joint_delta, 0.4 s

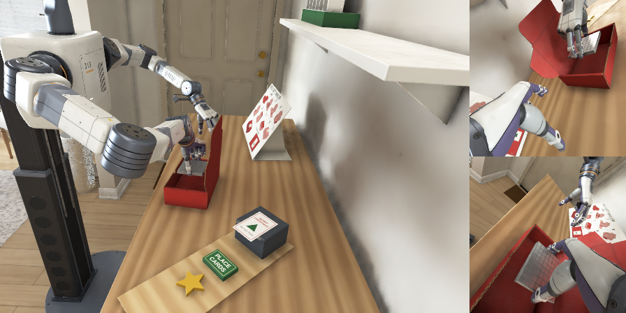R joints 73 31 -99 113 56 -43 5, 438 26 925, 17 -3 -99, 13 99 0, 91, tips 15 -7 124, 24 100 126, 6 98 125, -10 42 56, -22 42 51. L joints 38 79 -62 116 84 -28 -21, 469 278 945, 15 -10 -98, -65 74 -17, 96, tips 15 12 122, 23 -106 124, 6 -107 126, -10 -40 66, -21 -39 60. Torso joints 776. Camera 574 -954 1485, 2 89 -46, 100 1 6

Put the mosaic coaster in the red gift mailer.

R482499494488484515494485t501528503i499489503m500486500r500500500l501499500 L500500500500500500501499t500500500i500500500r500500500l500500499
